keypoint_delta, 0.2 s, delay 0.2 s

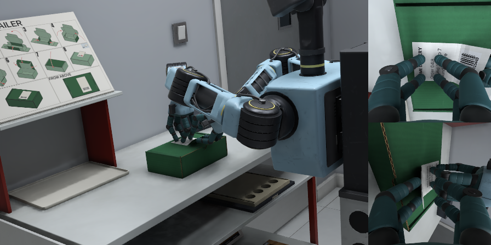R 4 452 1601, -63 53 57, -40 -85 35, 20, tips 19 -21 131, 19 16 130, -19 16 130, -19 -21 131. L -54 476 1651, -2 100 2, 74 3 -67, 13, tips 19 15 131, 19 -15 131, -19 -15 131, -19 15 131. Base. Camera 1412, -3 25 97, 99 11 0

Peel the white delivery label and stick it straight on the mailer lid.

R499495501509517491496494503t500496500i500509501m500509501r500496500 L500508500504500496494499505t500504501i500498501m500500500r500504502 B500500500
